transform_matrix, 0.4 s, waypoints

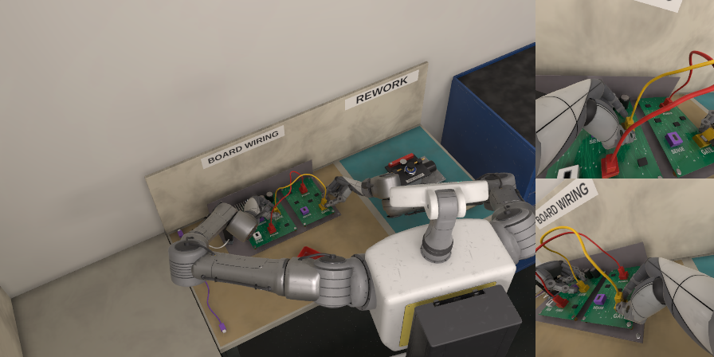R 616 101 42, -15 81 -57, 98 19 1, 1, tips 17 38 133, 17 64 135, 7 49 68, -12 47 60. L 632 284 48, 17 -67 -73, -97 -24 0, 15, tips 15 -28 134, 16 -73 135, 7 -46 80, -11 -44 71. Base. Camera -628 442 1690, 65 -8 -76, -23 -97 -10
right matrix: -0.114 0.982 -0.147 0.616 0.559 0.186 0.808 0.101 0.821 0.010 -0.571 0.042; gripper: 0.001; thumb: 0.017 0.038 0.133; index: 0.017 0.064 0.135; middle: 0.007 0.049 0.068; ring: -0.012 0.047 0.060
left matrix: 0.171 -0.971 0.166 0.632 -0.707 -0.238 -0.666 0.284 0.687 -0.004 -0.727 0.048; gripper: 0.015; thumb: 0.015 -0.028 0.134; index: 0.016 -0.073 0.135; middle: 0.007 -0.046 0.080; ring: -0.011 -0.044 0.071
base: 0.000 0.000 0.000

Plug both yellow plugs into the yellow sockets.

right matrix: -0.113 0.982 -0.149 0.616 0.564 0.187 0.804 0.102 0.818 0.006 -0.575 0.042; gripper: 0.000; thumb: 0.018 0.049 0.129; index: 0.019 0.052 0.130
left matrix: 0.171 -0.971 0.166 0.633 -0.706 -0.238 -0.667 0.285 0.687 -0.003 -0.726 0.047; thumb: 0.014 -0.028 0.134; index: 0.016 -0.072 0.135; middle: 0.007 -0.047 0.080
